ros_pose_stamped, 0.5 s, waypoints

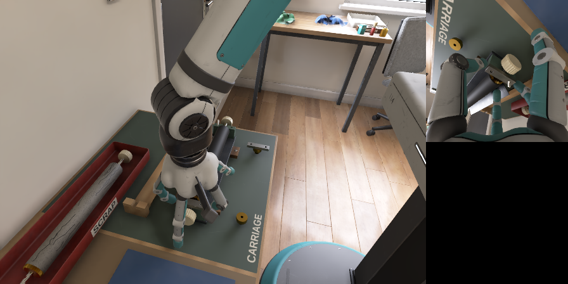R 517 172 67, 2 -22 -98, 96 -28 8, 65, tips 0 -42 146, 90 -29 145, 26 36 147, -21 29 145, -96 -31 143. Base. Camera 398 515 495, 19 -77 -61, -96 -27 4
pose: {position: {x: 0.5168, y: 0.1719, z: 0.0665}, orientation: {x: 0.799, y: 0.591, z: -0.059, w: 0.094}}
gripper: {position: 0.0653}
thumb: {thumb_x: 0.0000, thumb_y: -0.0415, thumb_z: 0.1461}
index: {index_x: 0.0902, index_y: -0.0293, index_z: 0.1448}
middle: {middle_x: 0.0256, middle_y: 0.0363, middle_z: 0.1471}
ring: {ring_x: -0.0213, ring_y: 0.0292, ring_z: 0.1450}
little: {little_x: -0.0960, little_y: -0.0309, little_z: 0.1426}
base: {forward: 0.0000, left: 0.0000, turn_left: 0.000}

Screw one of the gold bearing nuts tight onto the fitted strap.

pose: {position: {x: 0.5068, y: 0.1712, z: 0.0970}, orientation: {x: 0.781, y: 0.616, z: -0.054, w: 0.084}}
gripper: {position: 0.0598}
thumb: {thumb_x: 0.0000, thumb_y: -0.0369, thumb_z: 0.1455}
index: {index_x: 0.1117, index_y: -0.0359, index_z: 0.1301}
middle: {middle_x: 0.0225, middle_y: 0.0303, middle_z: 0.1456}
ring: {ring_x: -0.0210, ring_y: 0.0292, ring_z: 0.1460}
little: {little_x: -0.1118, little_y: -0.0362, little_z: 0.1301}
base: {forward: 0.0001, left: 0.0000, turn_left: 0.000}
